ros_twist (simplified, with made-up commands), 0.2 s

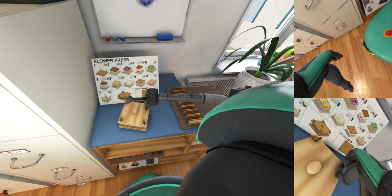R 446 -297 863, 2 -8 -100, 88 -48 6, 6, tips 27 33 105, 17 65 108, 6 43 74, -10 40 66, -21 39 60. L 50 374 457, -34 19 -92, -94 -2 34, 96, tips 15 12 123, 21 -106 124, 4 -106 125, -13 -107 122, -28 -104 102. Base. Head -33 43. Camera 96 -46 1368, 58 -40 -72, -54 -84 3

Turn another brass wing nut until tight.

right_twist: {linear: {x: -0.001, y: 0.006, z: 0.061}, angular: {x: -0.01, y: 0.00, z: 0.23}}
right_gripper: {position: 0.009}
right_thumb: {thumb_x: -0.033, thumb_y: -0.012, thumb_z: 0.002}
right_index: {index_x: 0.000, index_y: 0.000, index_z: 0.000}
right_middle: {middle_x: 0.000, middle_y: 0.000, middle_z: 0.000}
right_ring: {ring_x: 0.000, ring_y: 0.000, ring_z: 0.000}
right_little: {little_x: 0.000, little_y: 0.000, little_z: 0.000}
left_twist: {linear: {x: 0.000, y: 0.000, z: 0.000}, angular: {x: 0.00, y: 0.00, z: 0.00}}
left_gripper: {position: 0.096}
left_thumb: {thumb_x: 0.000, thumb_y: 0.000, thumb_z: 0.000}
left_index: {index_x: 0.000, index_y: 0.000, index_z: 0.000}
left_middle: {middle_x: 0.000, middle_y: 0.000, middle_z: 0.000}
left_ring: {ring_x: 0.000, ring_y: 0.000, ring_z: 0.000}
left_little: {little_x: 0.000, little_y: 0.000, little_z: 0.000}
cmd_vel: {linear: {x: 0.000, y: 0.000}, angular: {z: 0.00}}
head: {pan: 0.00, tilt: 0.00}
